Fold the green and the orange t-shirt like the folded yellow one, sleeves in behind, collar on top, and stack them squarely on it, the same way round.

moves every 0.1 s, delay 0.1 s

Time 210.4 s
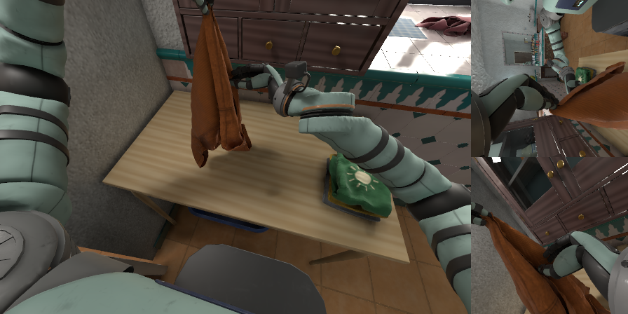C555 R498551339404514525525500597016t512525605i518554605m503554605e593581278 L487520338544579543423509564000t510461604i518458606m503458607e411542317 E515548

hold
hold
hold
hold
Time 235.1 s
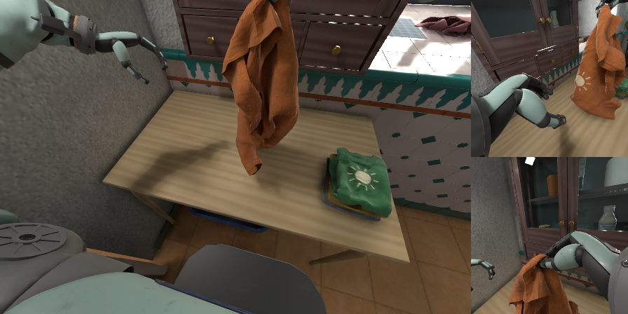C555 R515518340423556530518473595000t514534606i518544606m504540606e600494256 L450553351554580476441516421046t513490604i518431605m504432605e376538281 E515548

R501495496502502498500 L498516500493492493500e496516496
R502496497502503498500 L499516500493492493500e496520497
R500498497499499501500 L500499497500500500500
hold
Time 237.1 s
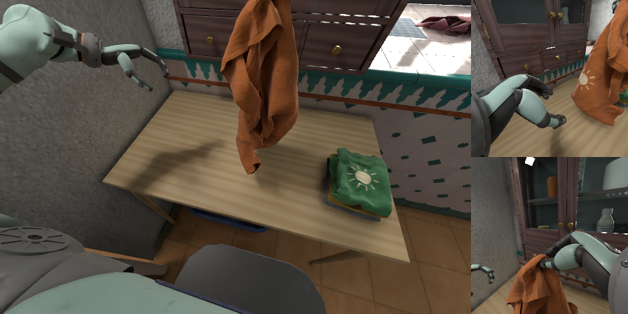C555 R515517340425557532519472594000t514534606i518544606m504540606e599492255 L449558352562574474449513415046t513490604i518431605m504432605e375541280 E515548

B500474500
R507498497 B500461500
B500455499
B500459499
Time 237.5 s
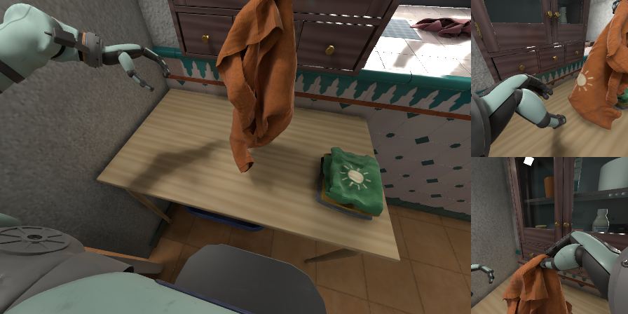C555 R516517339425558532519472594000t514534606i518544606m504540606e604493253 L451559351563573474449513415046t513490604i518431605m504432605e379541279 E515548

B500471500
B500488500
hold
hold
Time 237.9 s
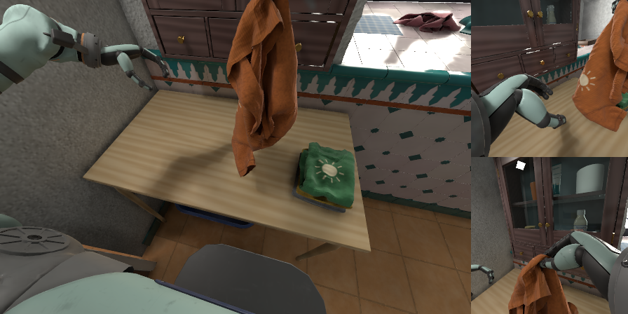C554 R515517340424556532519472594000t514534606i518544606m504540606e594492257 L448557352561575474448513415046t513490604i518431605m504432605e371541281 E515548

hold
hold
hold
hold
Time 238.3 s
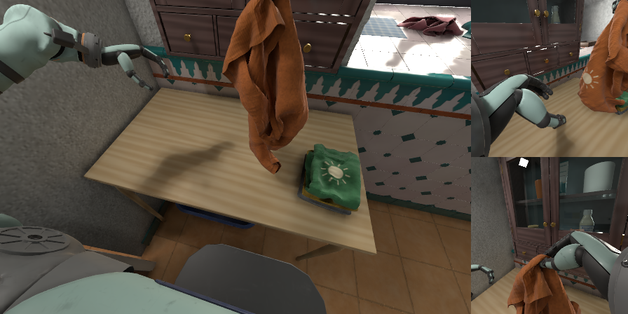C555 R516517340425558532519472594000t514534606i518544606m504540606e601492254 L450558352563574474449513415046t513490604i518431605m504432605e377541280 E515548

hold
hold
hold
hold
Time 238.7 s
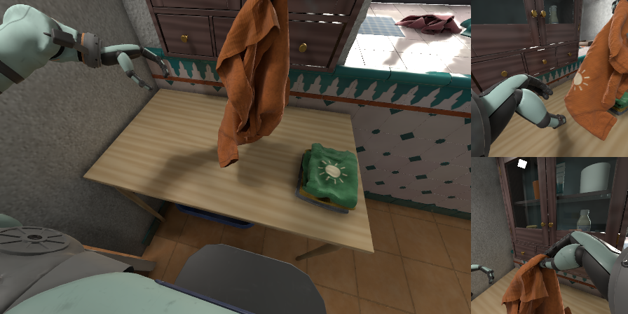C555 R515517340425557532519472594000t514534606i518544606m504540606e599492255 L449558352562574474449513415046t513490604i518431605m504432605e375541280 E515548

hold
hold
E500499
E496486
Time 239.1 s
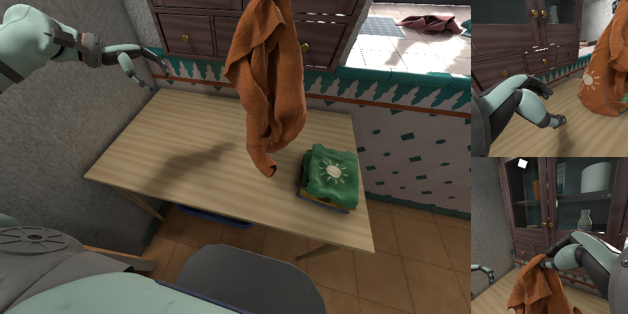C555 R515517340425557532519472594000t514534606i518544606m504540606e599492255 L449558352562574474449513415046t513490604i518431605m504432605e375541280 E515548

E488464
E481444
E480441
E486459
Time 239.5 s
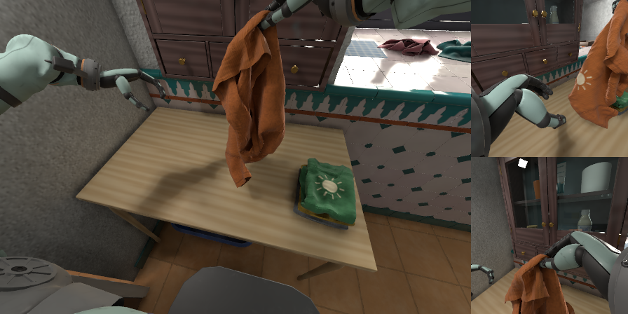C548 R511519339424558529515472595000t514534606i518544606m504540606e598495257 L444560348563574476452513413046t513490604i518431605m504432605e374543274 E513541

hold
hold
hold
hold
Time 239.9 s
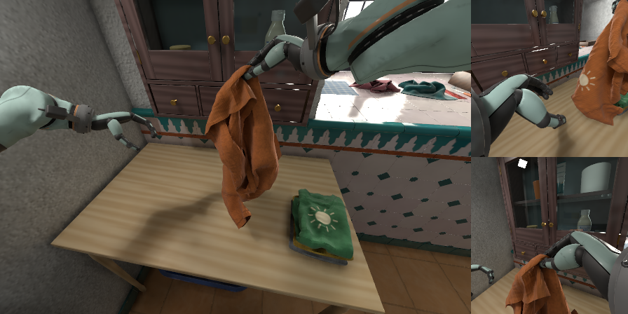C540 R506522338422557526511472595000t514534606i518544606m504540606e597497260 L439563344564574479456513411046t513490604i518431605m504432605e371546266 E510533

hold
hold
hold
hold
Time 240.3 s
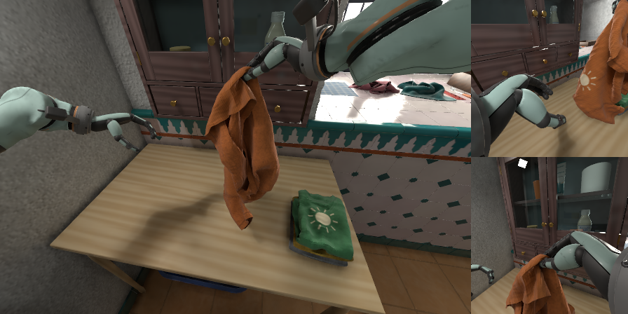C540 R506522338422557526511472595000t514534606i518544606m504540606e597497260 L439563344564574479456513411046t513490604i518431605m504432605e372546266 E510533

hold
hold
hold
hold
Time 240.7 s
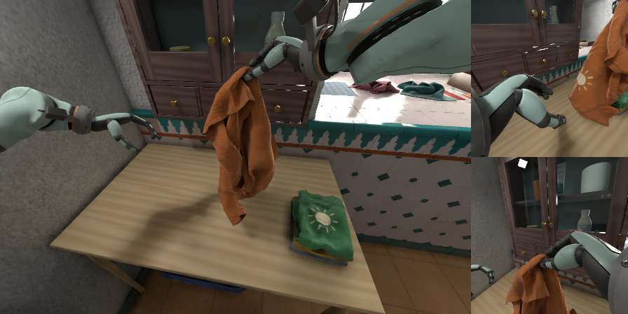C540 R506522338422557526511472595000t514534606i518544606m504540606e597497260 L439563344564574479456513411046t513490604i518431605m504432605e372546266 E510533

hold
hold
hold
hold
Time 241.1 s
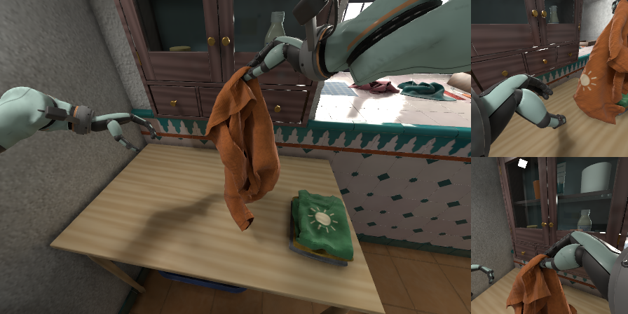C540 R506522338422557526511472595000t514534606i518544606m504540606e597497260 L439563344564574479456513411046t513490604i518431605m504432605e372546266 E510533

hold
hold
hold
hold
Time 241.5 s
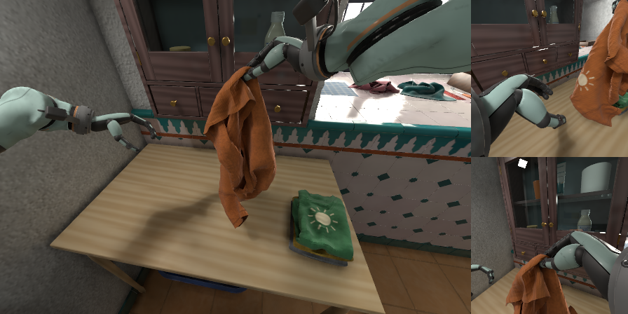C540 R506522338422557526511472595000t514534606i518544606m504540606e597497260 L439563344564574479456513411046t513490604i518431605m504432605e372546266 E510533

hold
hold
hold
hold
